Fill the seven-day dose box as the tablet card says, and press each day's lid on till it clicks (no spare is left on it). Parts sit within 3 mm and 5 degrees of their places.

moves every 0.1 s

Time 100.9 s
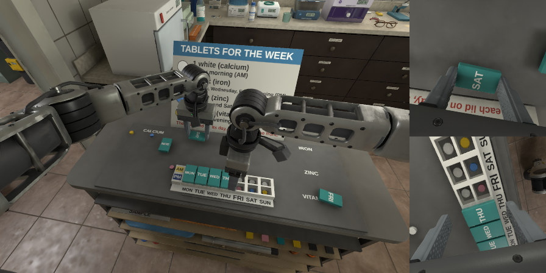C548 R524606316500600500468500405076e588544288 L496614360500600500402500521055e442552312

R544488493500530500500 L510466489500484500500
R548496492500534500500 L518469480500475500500
R547500492500535500500 L525480470499469500500
R545501492499536500500 L531490464499465500500
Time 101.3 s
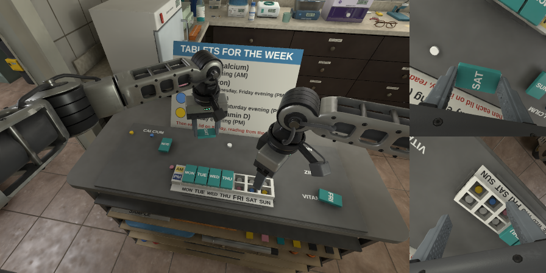C548 R544604313499600500425500434076e605543277 L505603350500600500402500481055e442549313

R544500493499536500500 L533497463499463500500
R544500493500536499500 L532500463499462500500
R545500493500536499500 L531501463500461500500
R546500492500536500500 L532500463500461500500
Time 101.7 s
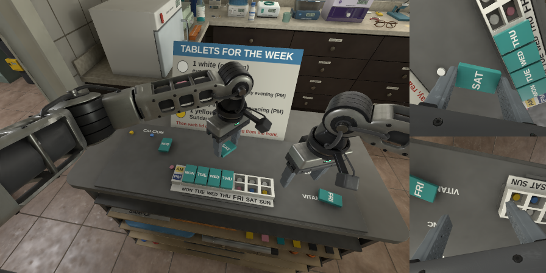C548 R564604310500600500401500483076e617542264 L519603333500600500428500431055e449553312

R547501492500536500500e521491468 L533500462499461500500
R546504492500534500500 L534503462499464500500
R545509493499530500500 L533508462500467500500
R535516494499522500500 L525515470500474500500
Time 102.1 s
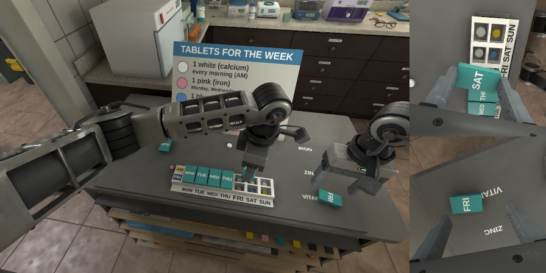C548 R584607307499600500405499532076e625540250 L533606317500600500472500404055e461559308

R519520497500513499500 L514520484500484500500
R506517499500507499500 L505518494500492500500
hold
hold
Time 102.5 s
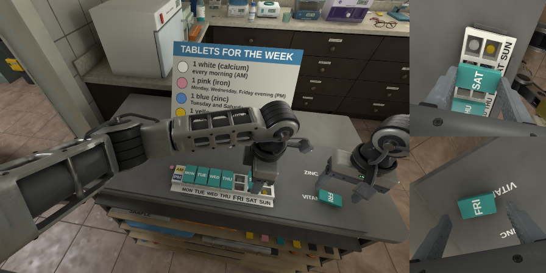C548 R587612306500600500409500540076e626542247 L536611314500600500483500401055e464563305

R500500500
hold
R500506500 L500503501
R500516500 L500507501
R500519500 L500510500
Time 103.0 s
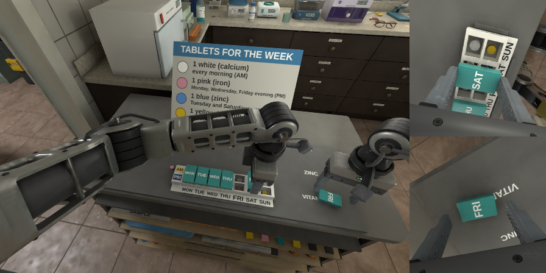C548 R587615306500600500408500540076e625543248 L536613315500600500483500402055e464563305

R500515500 L500509500
R500508500 L500509500
R501503500 L500511500
L500510500
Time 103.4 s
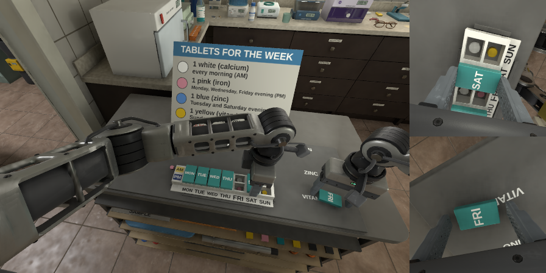C548 R587620306500600500408500540076e625545248 L536616315500600500483500402055e465564305

L500510500
L500508500
L500504500
L500502500
L500501500
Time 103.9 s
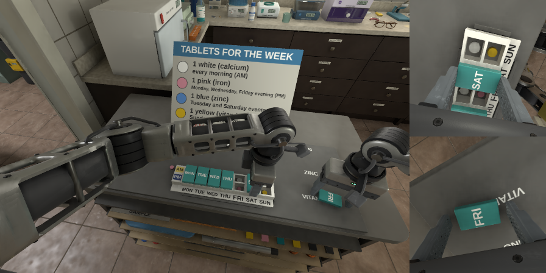C548 R587620306500600500408500540076e625544248 L536615314500600500483500402055e464564305

hold
R500500500
hold
R500500500500500500460 L500501500500499500521
R500500500500500500460
R500500500500500500460
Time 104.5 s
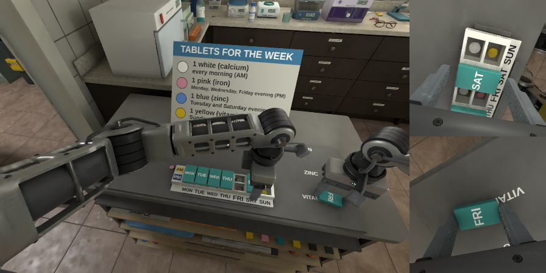C548 R587620306500600500408500540055e625544248 L536616314500600500483500401076e464565304

R500500500500500500490
R500495500500500500490 L500494500
R500485500500500500490 L499484500
R496475501500494500500 L491476505
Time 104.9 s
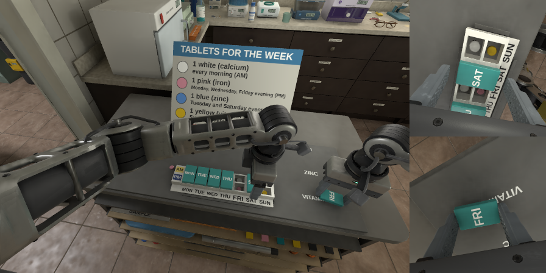C548 R587617306500600500408500540055e625543248 L535612314500600500483500401076e464563305

R490467502500485500500 L479474512
R479469503500476500500 L467480520
R466478506500470500500 L459490524
R459488507499467500500 L456497526
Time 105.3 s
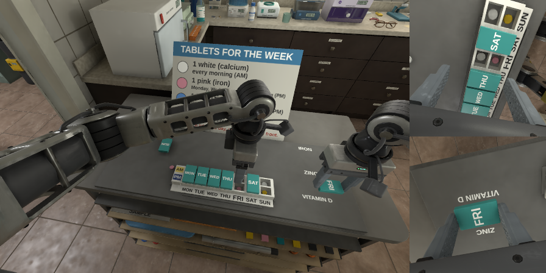C548 R578604308500600501400500508055e624541252 L522604322500600500483500401076e452560309

R457495507499465500500e483501532 L455499526
R458500507500464500500e482501530 L455500526500499500500
R459500507501464501500e480501529 L455500526
R460500507500465501500e478503528 L455501526
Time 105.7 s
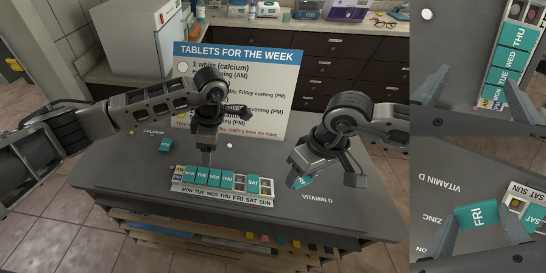C548 R560603311500600500411500455055e616541266 L502604333500600500484500401076e435558309

R460500507500465500500e475504528 L455501526
R458500507500465500500e472503528 L455500526
R457501507500465500500e469501528 L455500526500499500500
R456504507500466501500 L456503526
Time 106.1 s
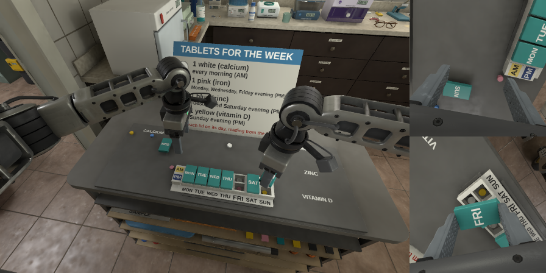C548 R541603314500600499447500415055e603542278 L482604345500600500485500401076e422555306

R457509507500468501500 L458509525
R466514505501476500500 L468515519
R482519503501486500500 L483520510
R494517501500493501500 L494518503
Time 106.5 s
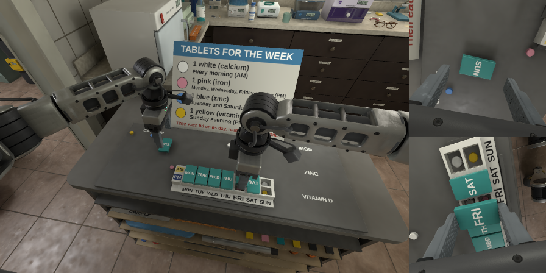C548 R527609316501600500481500402055e592545286 L469610353501600500485500401076e416555303

L499509500
hold
hold
hold
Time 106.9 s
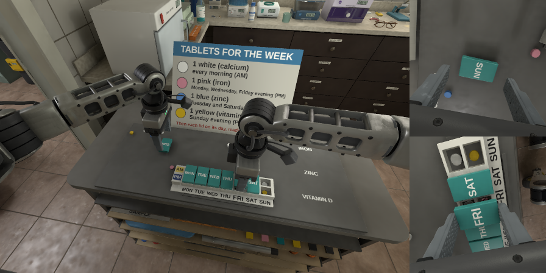C548 R527611316500600500483500401055e591546285 L468612353500600500485500401076e416556303

R500505500 L500510500
R500509500 L500520499
R500510500 L500519499
R500509500 L500511500
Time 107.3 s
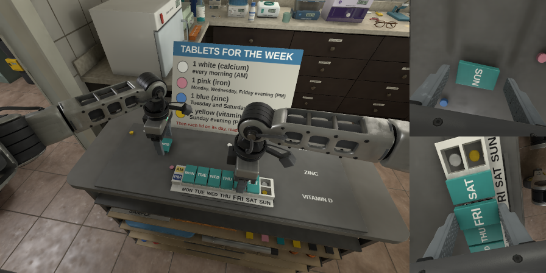C548 R527614316500600500483500402055e591548285 L468618353500600500485500401076e417558302

R500510500 L500505500
R500510500 L500502500
R500511500
R500509500500500500500
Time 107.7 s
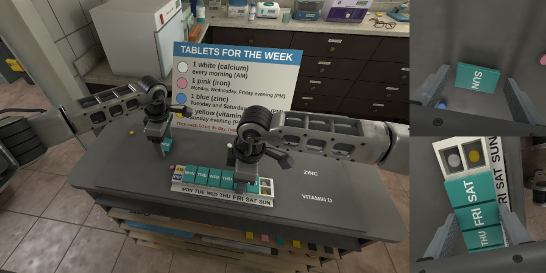C548 R527616317500600500483500401055e591549286 L468620353500600500485500401076e417559303

R500506500
R500502500
R500501500
hold
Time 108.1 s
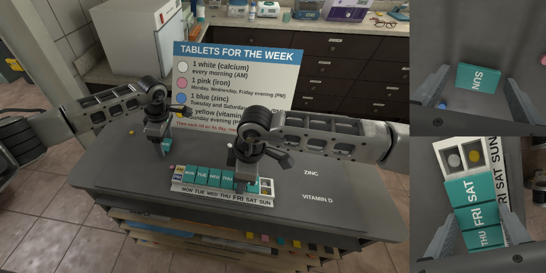C548 R527615316500600500483500401055e591548285 L468620353500600500485500401076e417559302

hold
hold
R500501500500500500513 L500500500500500500460
L500500500500500500460
L500500500500500500460
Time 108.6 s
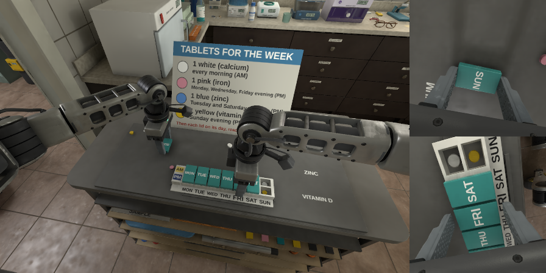C548 R527616316500600500483500401068e591548285 L468620353500600500485500401055e417559302

L500500500500500500490
R500499500 L500498500500500500490
R500492500 L500488500500501500490
R500484500 L501475500500505500500
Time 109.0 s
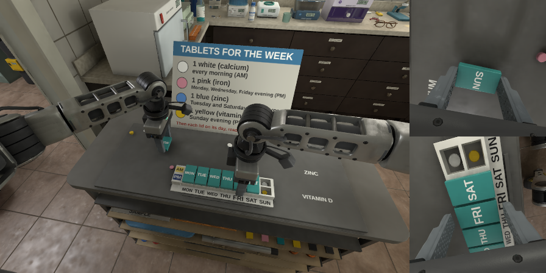C548 R527613316500600500483500401068e591548285 L468616353500600500484500401055e417558302

R501474500 L507462497500518500500
R504468500 L515457492500531500500
R511468503 L526468486500538501500
R520473505 L535483481499540501500
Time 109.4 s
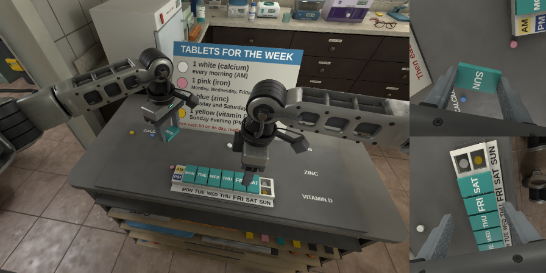C548 R530600317500600500483500402068e594542285 L477601348500600500440500420055e418552306

R530482507 L538493480499540500500
R537490509 L537498481500540499500
R539494509 L536500481500540499500
R540495509 L535501481500540500500
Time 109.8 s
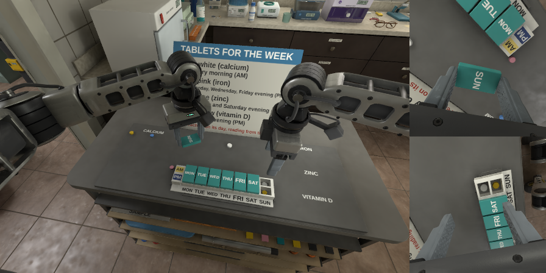C548 R546596320500600500483500401068e604538279 L493600340500600500405500469055e426551309

R540496510 L534500482500540500500
R540496510 L534500483500540500500
R539496509 L534500483500540500500
R540496509 L533500483500540499500
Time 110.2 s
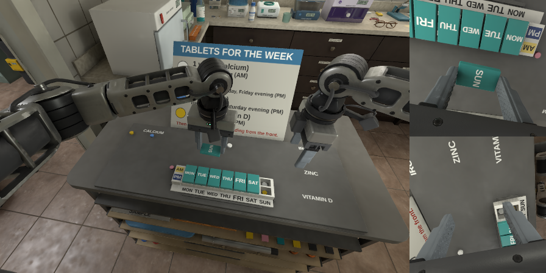C548 R564594325500600500483500401068e612536272 L508600332500600500405500530055e438550312

R540496510 L533500483500540499500
R539496510 L534500482500540500500
R537496509 L535500481500541500500
R535496508 L536500481500541500500
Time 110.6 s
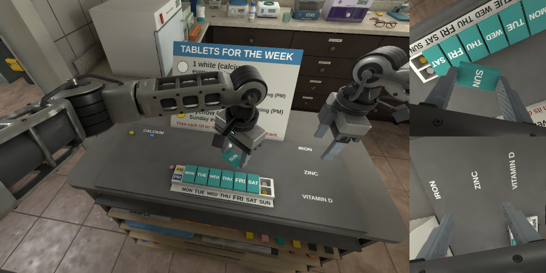C548 R580592329500600500483500401068e616534267 L523600324500600500440500580055e450549313

R528497506 L538500480500540499500
R519498505 L539502479500540499500
R509499503 L539510479500539500500
L536518481500536500500
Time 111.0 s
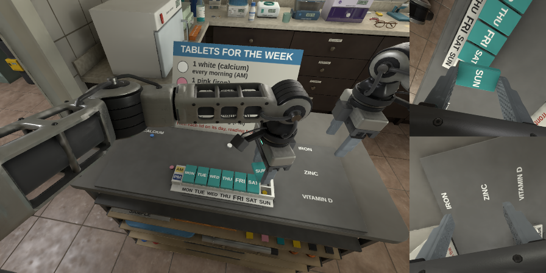C548 R588591331500600500483500401068e618534265 L540603315499600500496500600055e466547312

L522524488500526499500
R500500500 L508525495500516499500
L501516500
L501505500500502500500
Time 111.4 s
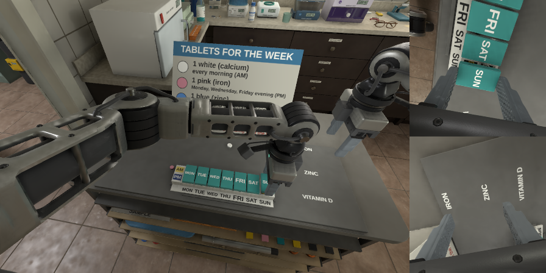C548 R588591331500600500483500401068e618534265 L544611313500600500517500599055e473550309

L500500500
hold
hold
hold
L500503500
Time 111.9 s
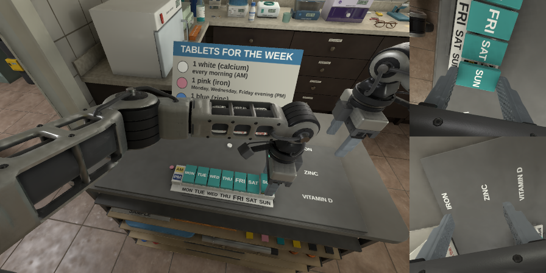C548 R588591331500600500483500401068e618534265 L544611313500600500517500599055e473550309

L500505500
L500507500
L500508500
L500510500
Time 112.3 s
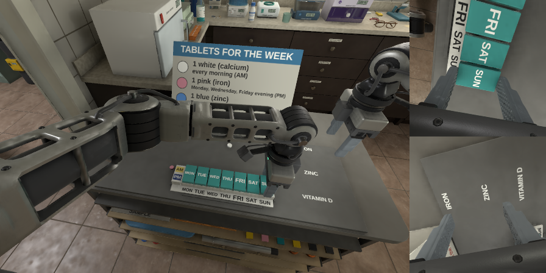C548 R588591331500600500483500401068e618534265 L544614313500600500517500599055e473551308

L500510500
L500511500
L499510500500500500500
L499506500
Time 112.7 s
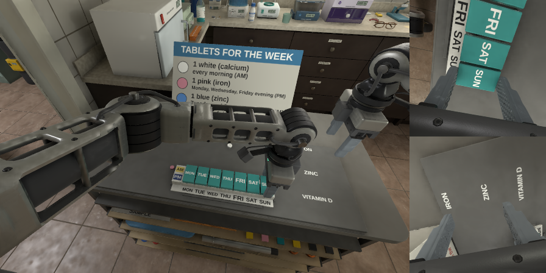C548 R588591331500600500483500401068e618534265 L545614313500600500517500599055e473552308

L499502500
hold
L500501500
hold
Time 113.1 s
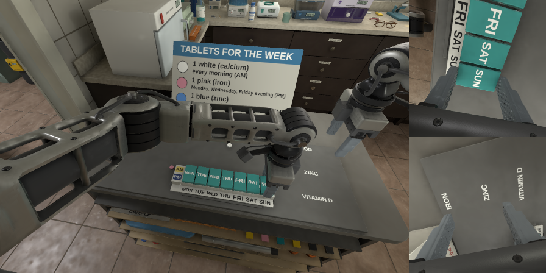C548 R588591331500600500483500401068e618534265 L544614313500600500517500599055e473551308

hold
L500501500500500500521
hold
hold
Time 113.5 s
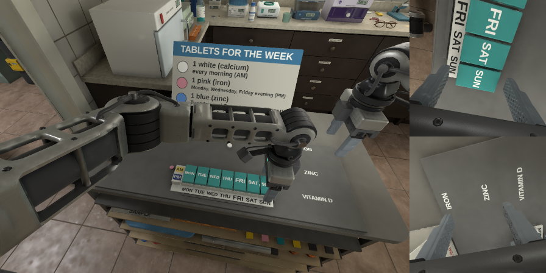C548 R588591331500600500483500401068e618534265 L544615313500600500517500599076e473552308

hold
L499498500
L498489501
L495479502
L483473504
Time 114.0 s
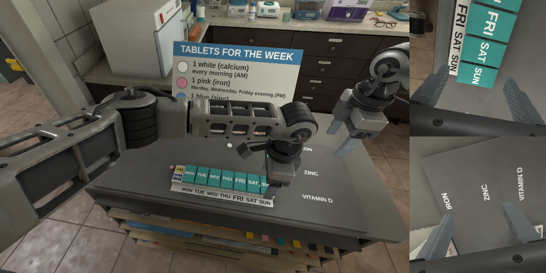C548 R588591331500600500483500401068e618534265 L543610313500600500517500599076e471549309

L469472507
L459475510e459493511
L454478510
L453480511
